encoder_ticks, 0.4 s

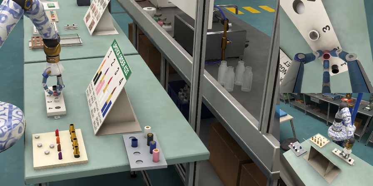R joints -33 40 20 103 -20 40 -58, 366 350 48, -1 0 -100, -54 84 0, 24, tips 0 -20 146, 18 10 146, -18 10 147. Torso joints 588. Base. Camera 315 -1475 883, 22 88 -43, 97 -24 0
1671,2503,2280,3225,1822,2509,1383,24,0,-20,146,18,10,146,-18,10,147,588,0,0,2048

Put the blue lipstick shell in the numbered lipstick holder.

1757,2418,2303,3292,1847,2523,1319,32,0,-24,146,20,11,146,-21,12,147,588,0,0,2048
